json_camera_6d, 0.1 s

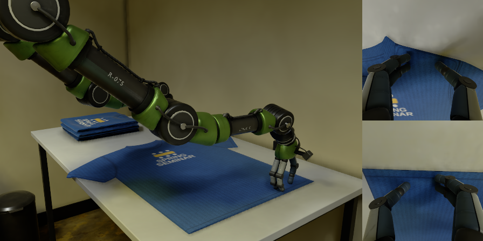R 334 200 1063, 1 97 23, -74 17 -66, 50, tips 0 -34 146, 12 33 146, -12 33 146. L -37 77 1572, 0 97 24, 90 -11 43, 49, tips 0 34 145, 12 -32 146, -12 -32 146. Base. Camera 475, -1 -97 -24
{"right": {"position": [0.334, 0.200, 1.063], "rotation": [0.677, 0.164, -0.718, -0.736, 0.168, -0.655], "gripper": 0.050, "thumb": [0.000, -0.034, 0.146], "index": [0.012, 0.033, 0.146], "middle": [-0.012, 0.033, 0.146]}, "left": {"position": [-0.037, 0.077, 1.572], "rotation": [-0.445, -0.215, 0.869, 0.895, -0.112, 0.431], "gripper": 0.049, "thumb": [0.000, 0.034, 0.145], "index": [0.012, -0.032, 0.146], "middle": [-0.012, -0.032, 0.146]}, "base": [0.000, 0.000, 0.000]}

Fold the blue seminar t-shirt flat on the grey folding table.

{"right": {"position": [0.334, 0.203, 1.064], "rotation": [0.677, 0.165, -0.718, -0.736, 0.168, -0.655], "gripper": 0.050, "thumb": [0.000, -0.034, 0.146], "index": [0.012, 0.033, 0.147], "middle": [-0.012, 0.033, 0.147]}, "left": {"position": [-0.037, 0.080, 1.572], "rotation": [-0.443, -0.214, 0.871, 0.896, -0.111, 0.429], "gripper": 0.049, "thumb": [0.000, 0.034, 0.145], "index": [0.012, -0.033, 0.146], "middle": [-0.012, -0.033, 0.146]}, "base": [0.000, 0.000, 0.000]}
